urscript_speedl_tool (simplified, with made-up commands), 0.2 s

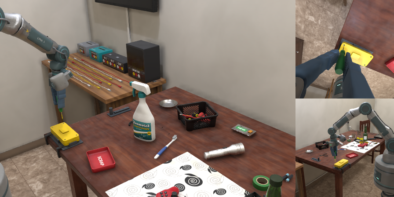R -441 638 1343, -10 99 -7, 70 2 -71, 17. Base. Camera 780, -2 42 91, 100 5 0

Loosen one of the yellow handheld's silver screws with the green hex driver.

speedl(in_tool([-0.003, 0.000, -0.010, 0.04, 0.00, 0.32]), a=5)
rq_move(254)
set_base([0.000, 0.000, 0.00])
